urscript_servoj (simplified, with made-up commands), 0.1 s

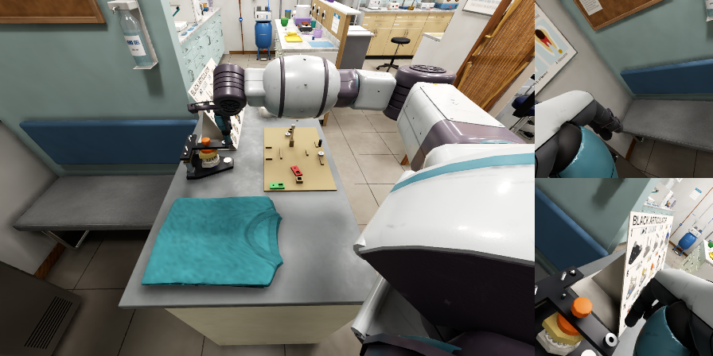R joints 96 71 -75 118 45 -82 78, 696 -409 157, 4 -4 -100, 87 -50 6, 40, tips 23 17 147, 22 101 152, 8 54 93. L joints 106 39 -45 106 61 -111 49, 721 175 466, 1 0 -100, -100 0 -1, 119, tips 22 14 152, 30 -130 154, 6 -130 154. Torso joints 485. Base. Head -47 45. Camera 169 -59 571, 48 -51 -71, -73 -68 0
right: servoj([1.6679, 1.2393, -1.3137, 2.0510, 0.7916, -1.4359, 1.3557])
right: rq_move(169)
right: set_thumb([0.023, 0.017, 0.147])
right: set_index([0.022, 0.101, 0.152])
right: set_middle([0.008, 0.054, 0.093])
left: servoj([1.8534, 0.6731, -0.7825, 1.8488, 1.0595, -1.9287, 0.8474])
left: rq_move(0)
left: set_thumb([0.022, 0.014, 0.152])
left: set_index([0.030, -0.130, 0.154])
left: set_middle([0.006, -0.130, 0.154])
set_torso([0.485])
set_base([0.000, 0.000, 0.0000])
set_head([-0.8175, 0.7937])

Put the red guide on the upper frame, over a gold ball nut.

right: servoj([1.6361, 1.3481, -1.3091, 2.0834, 0.8535, -1.2501, 1.1719])
right: rq_move(193)
right: set_thumb([0.024, 0.025, 0.133])
right: set_index([0.024, 0.093, 0.136])
left: servoj([1.8534, 0.6727, -0.7835, 1.8483, 1.0588, -1.9292, 0.8470])
set_base([0.000, 0.000, -0.0001])
